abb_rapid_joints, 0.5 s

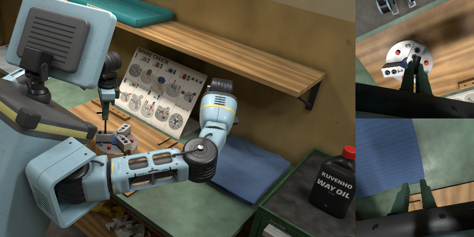R joints 131 42 -83 73 -87 106 -58, 600 -321 162, 0 -1 -100, -100 0 0, 22. L joints 130 15 -72 106 106 -108 -119, 401 22 183, -3 2 -100, 55 84 0, 6. Torso joints 353. Base. Camera -377 -901 893, 69 52 -50, 65 -75 11
T_ROB_R: MoveAbsJ [131.1,42.1,-82.9,73.5,-86.7,105.9,-58.0], vmax, fine, tool0;
T_ROB_R: g_MoveTo 21.9;
T_ROB_L: MoveAbsJ [130.0,15.2,-72.2,105.6,106.0,-107.5,-119.1], vmax, fine, tool0;
T_ROB_L: g_MoveTo 5.6;
Set_torso [353.5];
Set_base [0.0,0.0,0.0];

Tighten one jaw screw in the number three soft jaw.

T_ROB_R: MoveAbsJ [131.0,42.1,-82.9,73.5,-86.7,105.8,-58.0], vmax, fine, tool0;
T_ROB_L: MoveAbsJ [126.5,13.6,-68.5,105.6,103.0,-112.0,-160.0], vmax, fine, tool0;
T_ROB_L: g_MoveTo 0.0;
Set_base [-0.1,0.2,0.0];
